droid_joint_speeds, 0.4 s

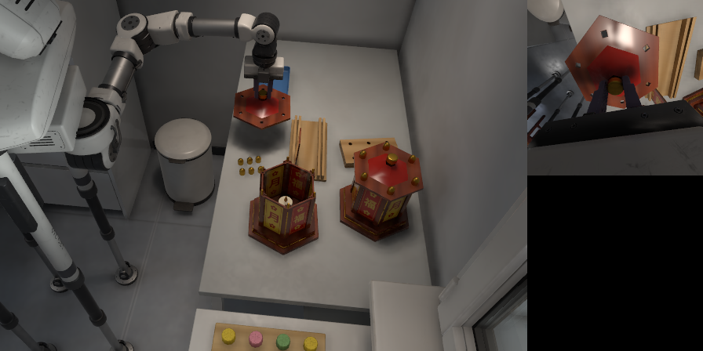R joints -80 103 81 95 75 98 80, 685 265 173, 0 -1 -100, 99 -12 0, 27. Torso joints 529. Base. Camera 564 -792 1102, 8 62 -78, 100 -9 3

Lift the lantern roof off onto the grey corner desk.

[-0.08, -0.28, 0.28, 0.03, 0.31, -0.26, 0.13, 1.00, 0.005, 0.000, 0.000, 0.000]
